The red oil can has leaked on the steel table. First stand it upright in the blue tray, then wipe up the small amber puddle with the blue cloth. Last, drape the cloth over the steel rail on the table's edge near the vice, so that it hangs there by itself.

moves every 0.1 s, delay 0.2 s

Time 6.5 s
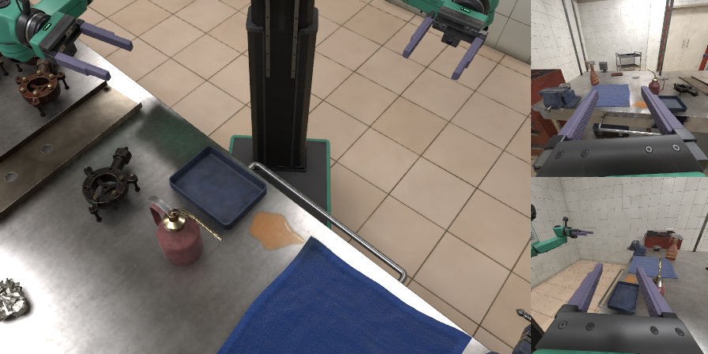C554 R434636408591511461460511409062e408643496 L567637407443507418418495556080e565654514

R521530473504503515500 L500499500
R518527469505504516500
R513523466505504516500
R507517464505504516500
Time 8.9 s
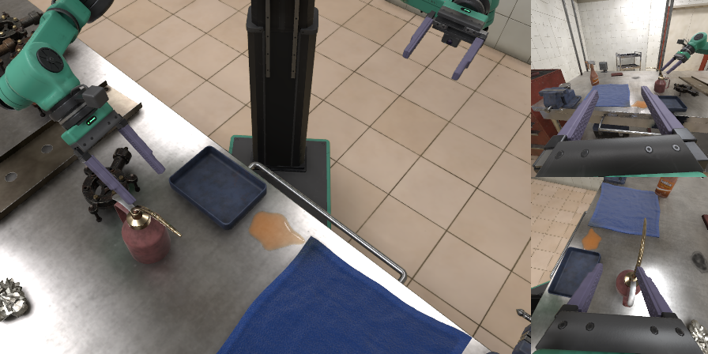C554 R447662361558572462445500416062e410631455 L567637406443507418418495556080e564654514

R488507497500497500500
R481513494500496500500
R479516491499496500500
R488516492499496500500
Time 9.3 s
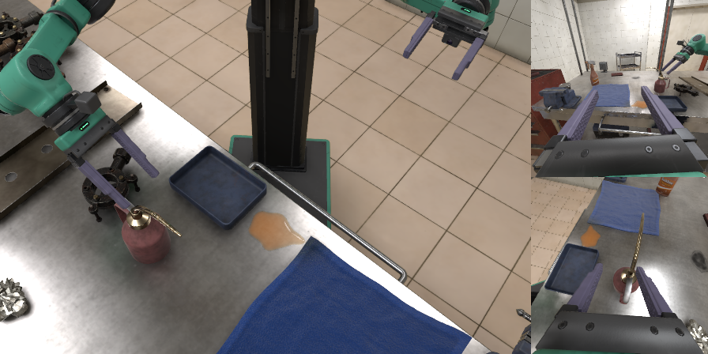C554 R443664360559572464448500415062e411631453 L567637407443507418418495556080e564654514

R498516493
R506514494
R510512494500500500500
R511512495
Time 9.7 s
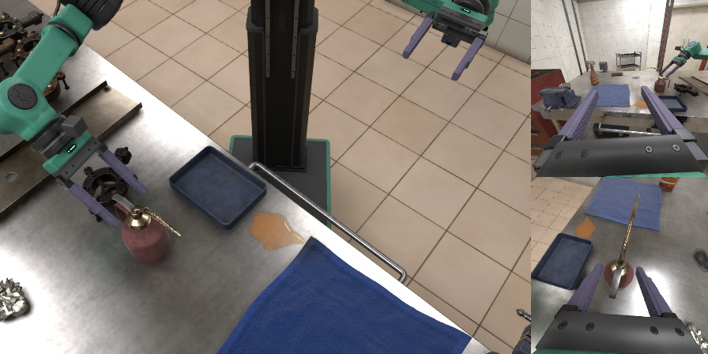C554 R439672356561572466452500412062e415630447 L567637406443507418418495556080e564654514

R510510496
R505505498
R501501500
hold
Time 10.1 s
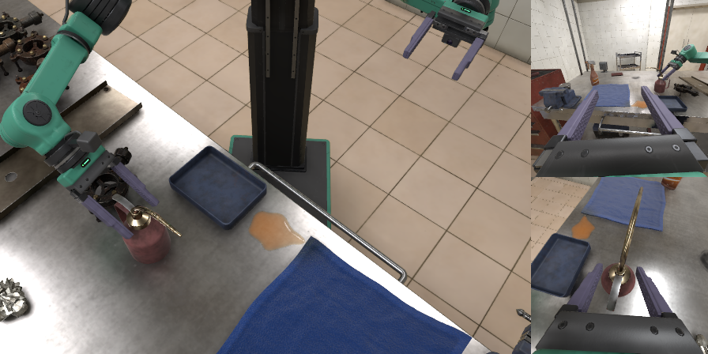C554 R443677353561571467452500412062e419631444 L567637406443507418418495556080e564654514

R500499502500500500462
hold
R501499501
hold
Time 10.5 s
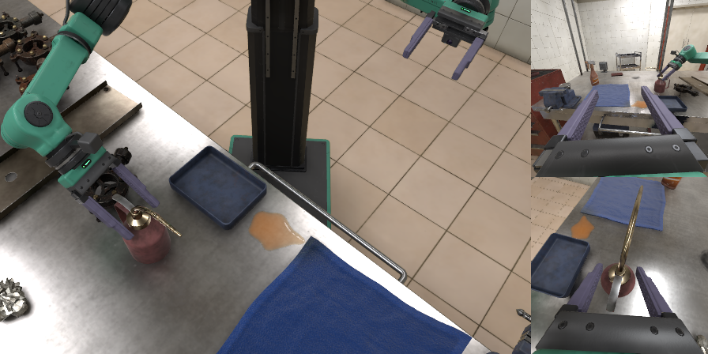C554 R443677353561572466452500412060e419631444 L567637407443507418418495556080e564654514

hold
hold
hold
hold
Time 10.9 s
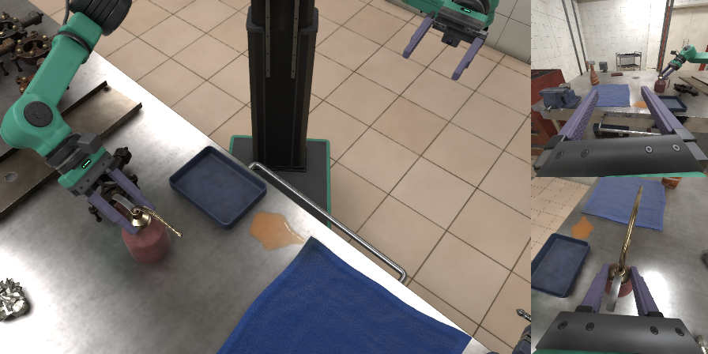C554 R443677353561572467452500412039e419631444 L567637406443507418418495556080e564654514

R502499501
hold
hold
hold
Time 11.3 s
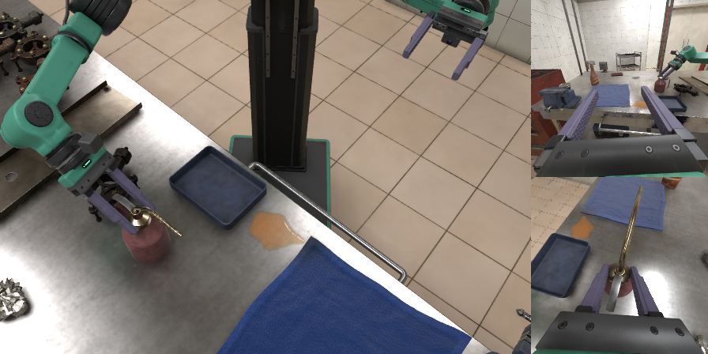C554 R443677353561572467452500412039e419631444 L567637406443507418418495556080e564654514

R501492501
R501483501
R501473502499501500500
R503469505499503501500
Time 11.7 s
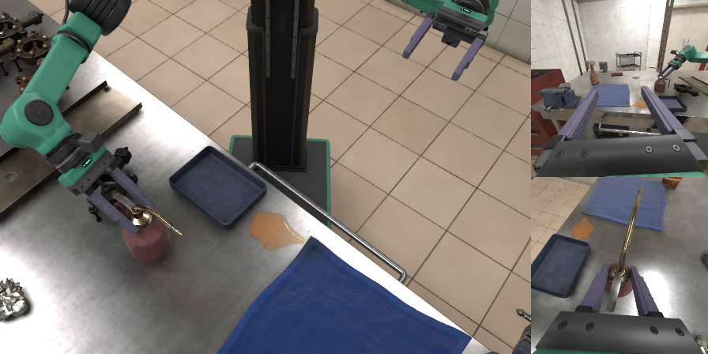C554 R444674353561572467452501412039e419630445 L567637406443507418418495556080e564654514

R509475514500508500500
R517484524500512499500e481514533
R523492531499514499500
R525497533500516500500
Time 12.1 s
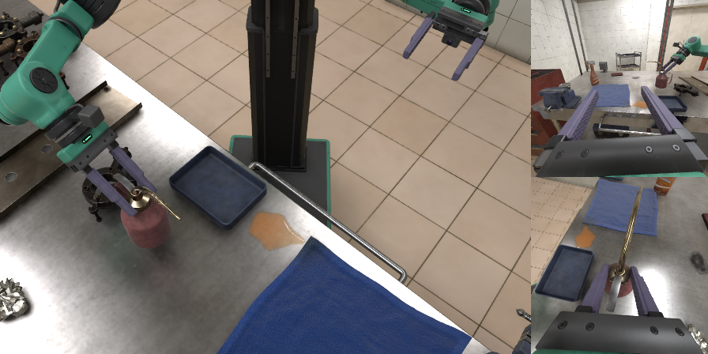C554 R446665357557572461444500417039e413630450 L567637406443507418418495557080e564654514

R527499533500516499500
R527498533500516499500
R527499533501516499500
R526499533501516499500
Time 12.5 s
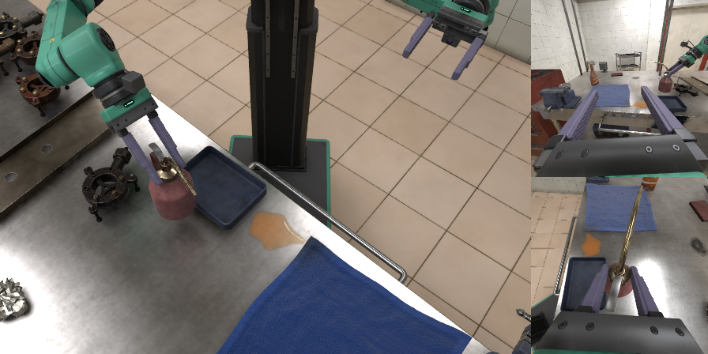C554 R458665372544572446423499436039e403632470 L567637406443507418418495557080e564654514

R524500532500515499500
R521502528500513499500
R513506518501509499500
R506510509
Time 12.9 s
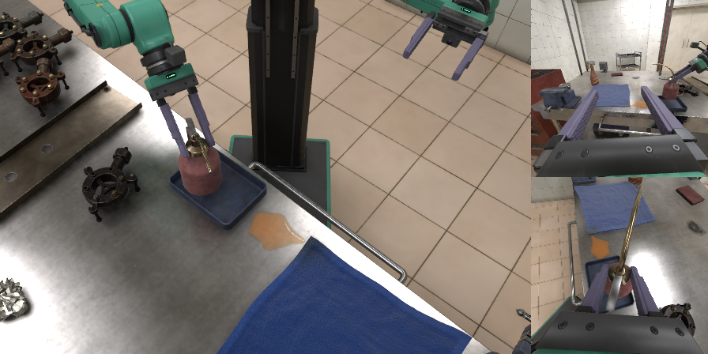C554 R467665384532571438412499453039e400630474 L567637406443507418418495556080e565654514

R502507504500501500500
hold
hold
hold
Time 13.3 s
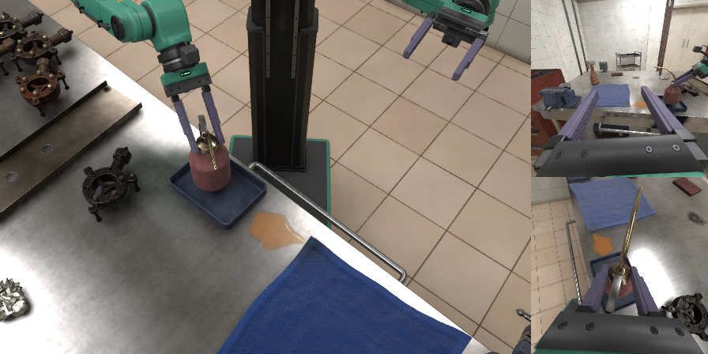C554 R470669387529572437409500458039e401631475 L567637406443507418418495556080e565654514

hold
R500499501
R500502501
R500507501
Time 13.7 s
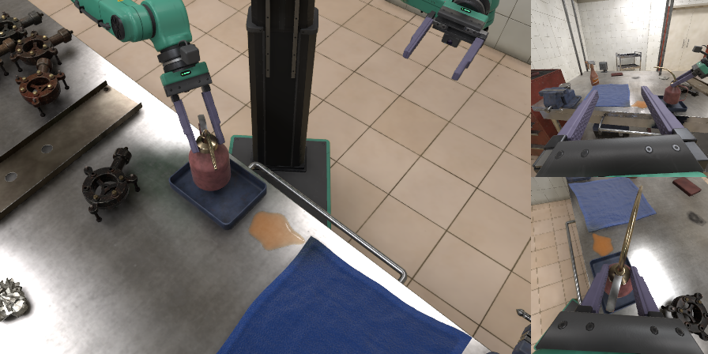C554 R470669387529572437409500458039e401631475 L567637406443507418418495556080e565654514

R500511502
R500513502
R499511502
R499508501
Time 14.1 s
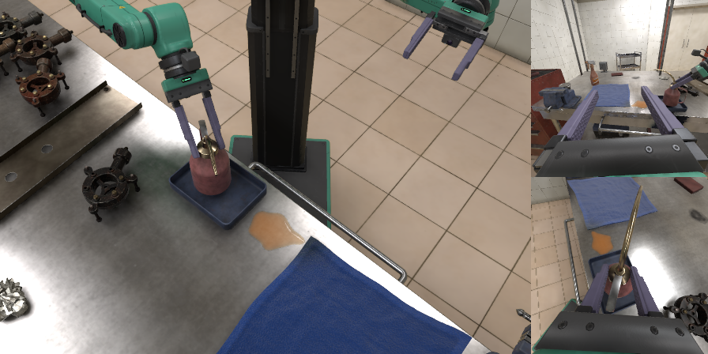C554 R470673387529572437409500458039e401632476 L567637406443507418418495556080e565654514

R500504501
R500501502
R500502502501500500523
hold
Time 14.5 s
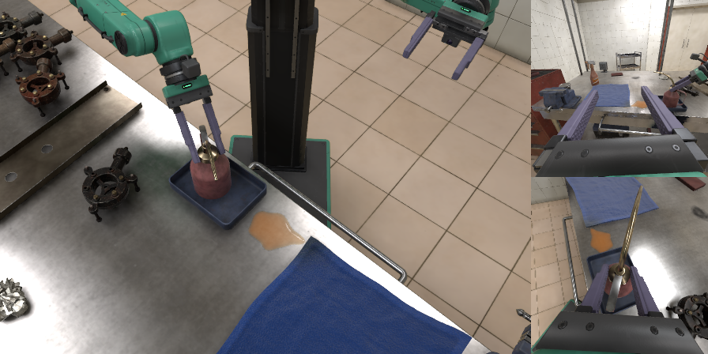C554 R470676387529571436409500458039e402633477 L567637407443507418418495556080e565654514

hold
hold
R500499501
hold
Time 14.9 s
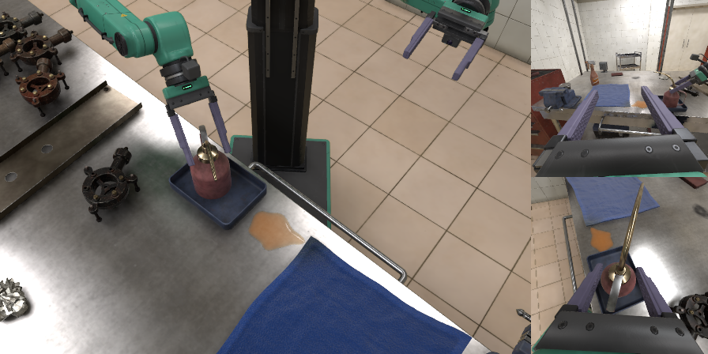C554 R470676387529572437409500458062e402633477 L567637406443507418418495556080e565654514

hold
hold
hold
hold
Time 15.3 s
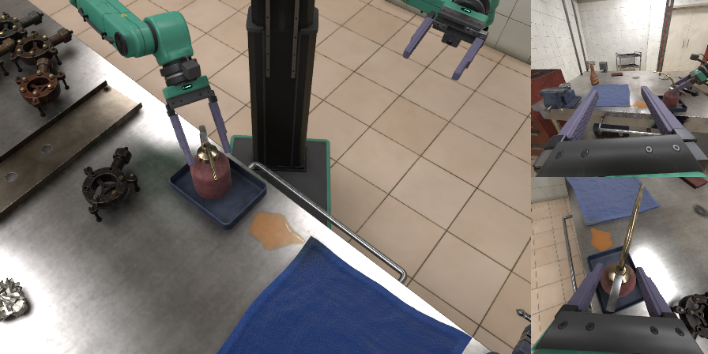C554 R470676387529572437409500458062e402633477 L567637406443507418418495556080e565654514

R499499501
hold
hold
hold
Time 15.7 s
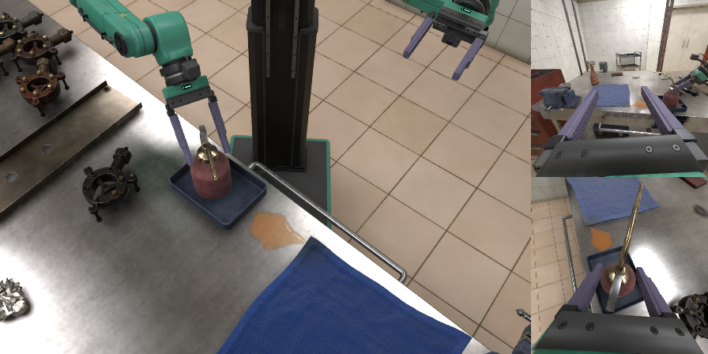C554 R469676387529572437409500458062e402633477 L567637406443507418418495556080e565654514

R500492502 L496504495501500499480
R499484504 L491510487503499498500
R499477505 L485517477505498496500
R497475505 L480523469507498494500
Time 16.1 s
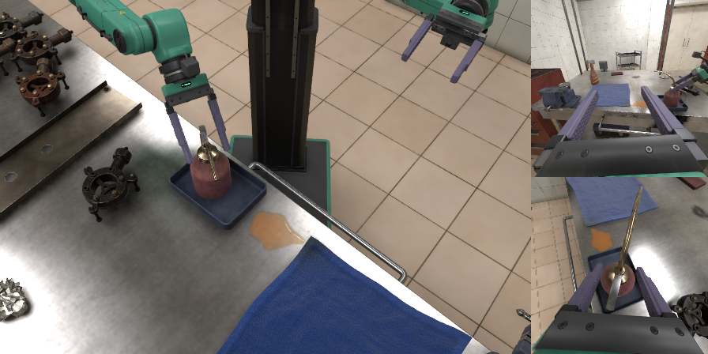C554 R469674388529572437409500458062e401633477 L566638405444509418417495556080e565654514

R489477502499497500500 L477527465509498493500
R481482499499492500500 L476529463509497493500
R471488496499487499500 L475529463509497493500
R463492493498484498500 L475528463509498494500e512509463
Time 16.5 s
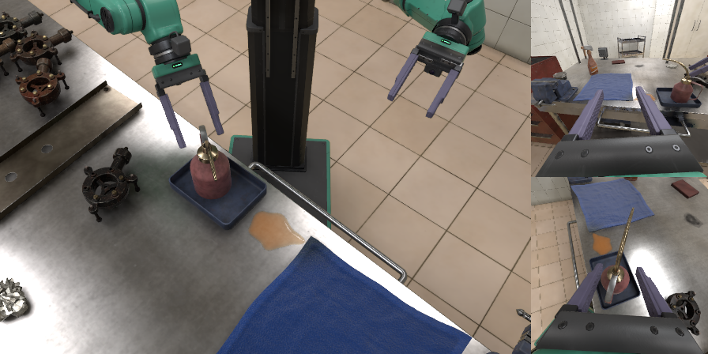C554 R466664389531572437411500455062e398627478 L557649390447522418416497553060e570656507

R459492491498483498500 L476528463510498494500e506509459
R458492490497484498500e499494507 L476529462510497493500e501508457
R460493490497484498500e502512502 L476529462509497493500e496506456
R465495493498485499500e505521495 L477529463509497494500e491504455
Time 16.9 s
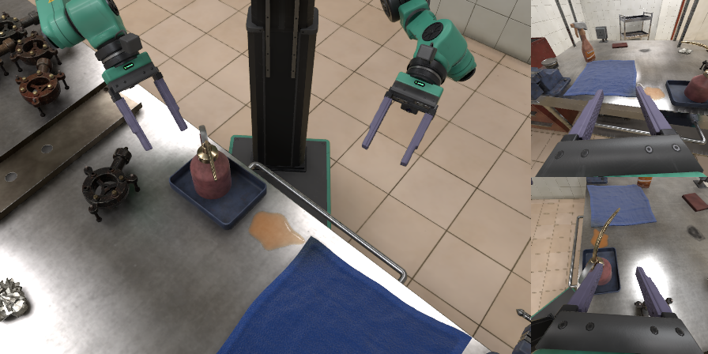C554 R450660385546570445424500436062e393613484 L546662373453538421414497550060e575660492

R476495496498489499500 L477528463510498494500e486502454
R486498499499492499500 L476528464510498494500
R494499501 L476528464510498494500
R499499501 L477528464509497495500
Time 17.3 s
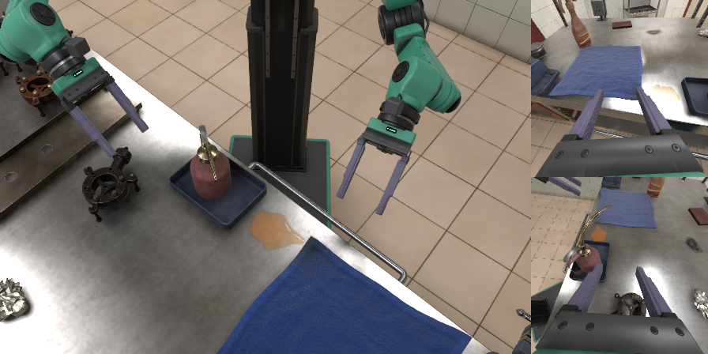C554 R436658382558567453437500422062e395619483 L535675356460553426412499547060e571662473

L480527468508498496500
L483525474507498496500
L487522482504499497500
L491520488502500499500
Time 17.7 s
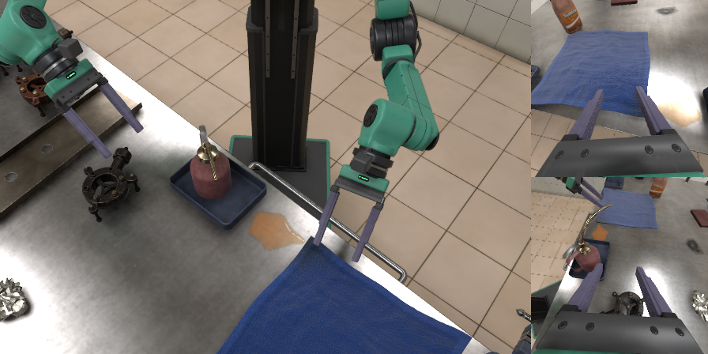C554 R435658382559567454439500421062e395620481 L525687341466565432410499544060e563658454

L495518492
L497515494
L499509498
R501499502
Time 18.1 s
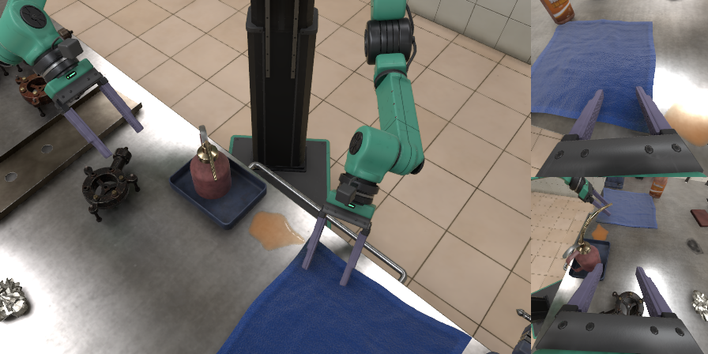C554 R435658382559567454439500421062e395620482 L521696335467568434410500544060e559655446

hold
hold
hold
hold
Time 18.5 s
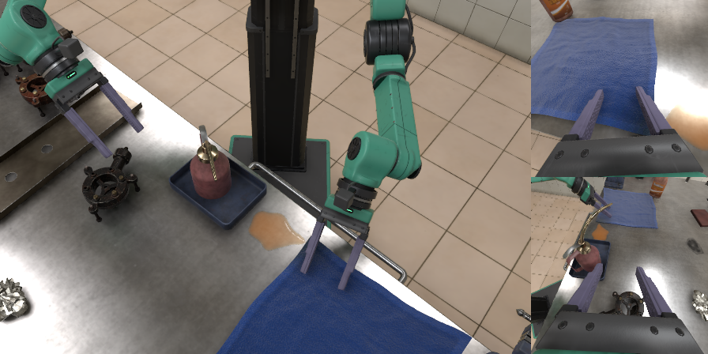C554 R435658382559567454439500421062e395620482 L521698335468568434410500544060e558654445

L502499501
L502498501
hold
hold
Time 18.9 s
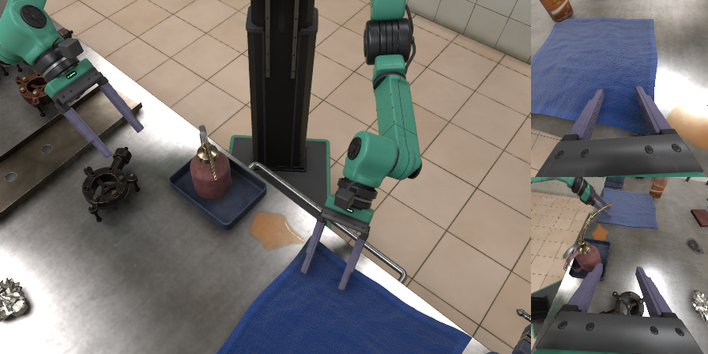C554 R435658382559567454439500421062e395620482 L521698335468568434410500544060e558654445

hold
L501500501
L501501501
hold
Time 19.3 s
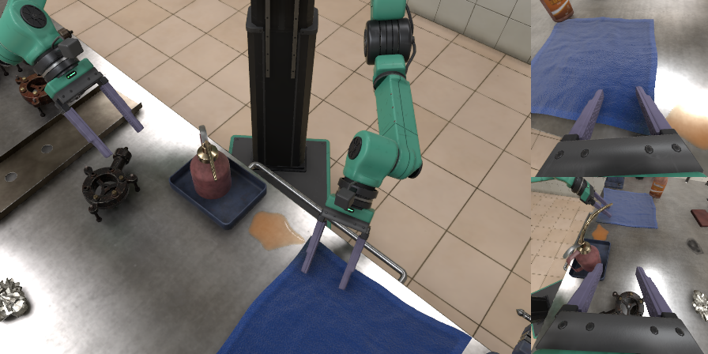C554 R435658382559567454439500421062e395620482 L521697335468568434410500544060e558654445

L501500501
L501500501
L501501501
L501500501500500500488
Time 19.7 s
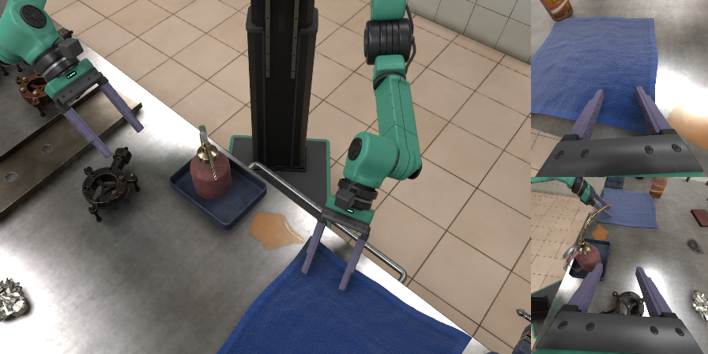C554 R435658382559567454439500421062e395620482 L521698335468568434410500544060e558654445

hold
hold
L501500501
L501500501500500500488
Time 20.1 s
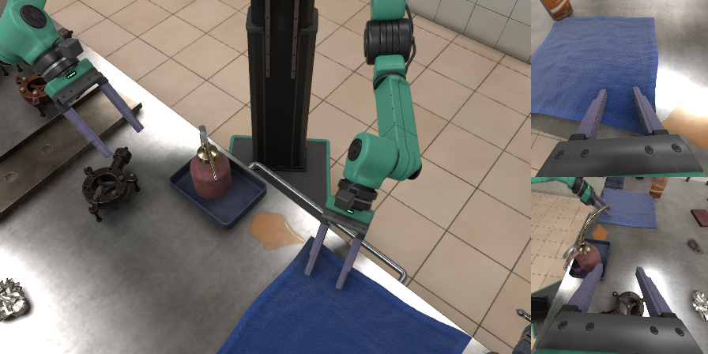C554 R435658382559567454439500421062e395620482 L521699335468568434410500544048e558654445

hold
hold
L500501501
L501501501500500500488
